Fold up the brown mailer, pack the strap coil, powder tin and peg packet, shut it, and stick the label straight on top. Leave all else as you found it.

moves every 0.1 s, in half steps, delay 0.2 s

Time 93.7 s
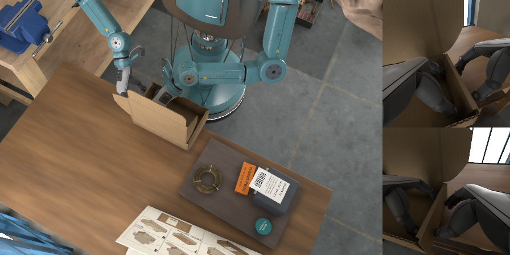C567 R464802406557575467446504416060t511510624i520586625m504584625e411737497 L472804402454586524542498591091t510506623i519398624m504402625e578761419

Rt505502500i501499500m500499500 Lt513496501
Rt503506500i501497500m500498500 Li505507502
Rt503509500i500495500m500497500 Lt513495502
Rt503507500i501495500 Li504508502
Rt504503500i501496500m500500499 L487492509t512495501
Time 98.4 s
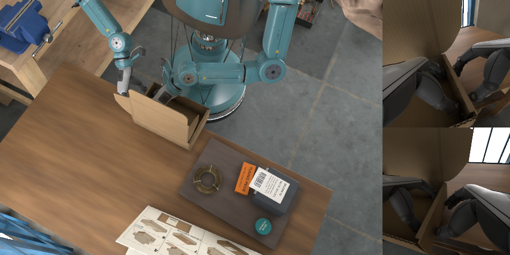C567 R465802407557575467446505416058t511511624i520585625m504584625e411737497 L472805402453585524542498591081t512499625i520403626m504403625e578760419

L519494489i501500500m500499500
R502496498 L521474487500500498500t501503500
R500498500500500502500 L515452489498500496500t500504499i500498500m500498500
L508436494496500494500t500503499
Rt501499500i500501500m500501500 L502428500496500494500e494478472
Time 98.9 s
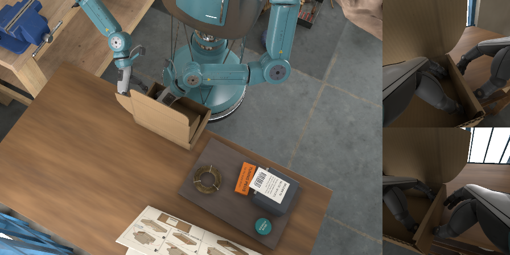C567 R465801407558575467447504416058t514510624i521583625m504584625e411736497 L476800400454586523542498591085t515503625i521403626m504402625e582759417

L494436508496502494500
L485452515
L481476519500500498500
L479496517
L487504511
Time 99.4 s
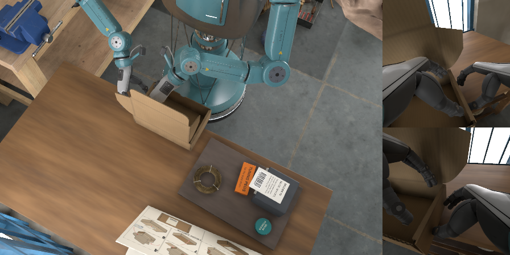C567 R465801407557575467447504416060t515510624i521584625m504584625e411736497 L473786403458588522542498591088t515504624i521402626m504402625e577756413

hold
hold
hold
R504500500 L500512504
R506500502 L502524506
R506500502 L502524504
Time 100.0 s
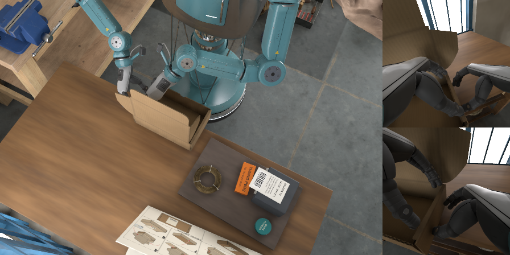C567 R465801407557575467447504416060t515510624i521584625m504584625e411736497 L472787404458588522542498591088t515504624i521402626m504402625e576757414

L504518500
L504522498
L504528498
L506528500498500496500
Rt501499500 Lt495497501
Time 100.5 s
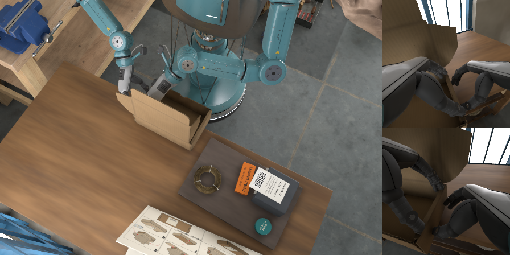C567 R466801407557575467447504416060t515510624i521584625m504584625e411737497 L472790405457587522543498590090t518506624i522402626m504402625e577757415

L504526502i497500500
Lt492497501
Lt491497500i497500499
hold
Lt490496500
